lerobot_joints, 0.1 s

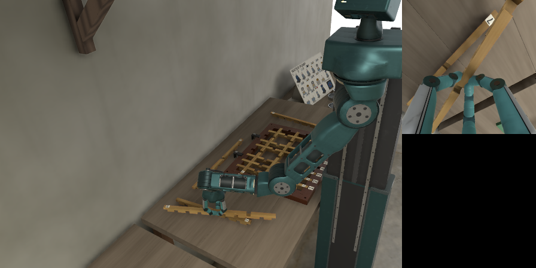R joints 66 29 64 -40 -94 -91, 205 -447 75, 0 0 -100, 92 39 0, 8, tips 0 -23 153, 6 3 148, -6 3 147. Torso joints 811. Base. Camera 974 189 1072, -65 -56 -52, -59 80 -12
{"j1.pos": 65.6, "j2.pos": 29.2, "j3.pos": 64.5, "j4.pos": -40.3, "j5.pos": -93.8, "j6.pos": -91.4, "grip.pos": 5, "thumb_x.pos": 0.0, "thumb_y.pos": -22.9, "thumb_z.pos": 153.2, "index_x.pos": 5.8, "index_y.pos": 3.3, "index_z.pos": 148.4, "middle_x.pos": -6.0, "middle_y.pos": 3.5, "middle_z.pos": 147.4, "t1.pos": 810.5, "forward.pos": 0.0, "left.pos": 0.0, "turn_left.pos": 0.0}

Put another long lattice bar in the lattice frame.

{"j1.pos": 66.0, "j2.pos": 28.8, "j3.pos": 65.4, "j4.pos": -40.1, "j5.pos": -93.9, "j6.pos": -91.9, "grip.pos": 18, "thumb_x.pos": 0.0, "thumb_y.pos": 14.2, "thumb_z.pos": 130.1, "index_x.pos": -23.1, "index_y.pos": -13.6, "index_z.pos": 120.4, "middle_x.pos": 20.9, "middle_y.pos": -11.5, "middle_z.pos": 122.5, "t1.pos": 810.5, "forward.pos": -13.7, "left.pos": 0.0, "turn_left.pos": -0.2}
